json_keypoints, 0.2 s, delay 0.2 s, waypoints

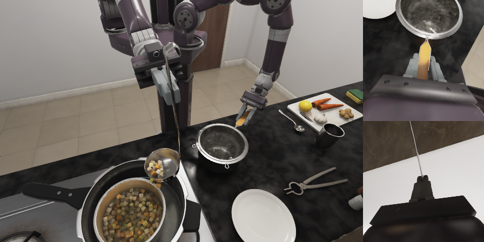R 569 378 479, 71 70 0, -70 71 9, 3. L 172 499 111, 67 -19 -72, -29 -96 -2, 28. Camera 800 505 672, -65 -30 -70, -43 90 0
{"right": {"points": [484.2, 293.2, 478.6, 577.5, 369.4, 477.8, 561.3, 385.8, 480.0]}, "left": {"points": [91.7, 522.2, 197.2, 165.1, 476.6, 110.7, 178.9, 522.3, 111.4]}}

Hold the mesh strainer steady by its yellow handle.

{"right": {"points": [417.8, 314.0, 478.9, 502.9, 399.1, 476.2, 487.7, 412.0, 478.2]}, "left": {"points": [91.2, 522.8, 197.2, 166.1, 481.2, 111.0, 177.1, 517.6, 111.3]}}
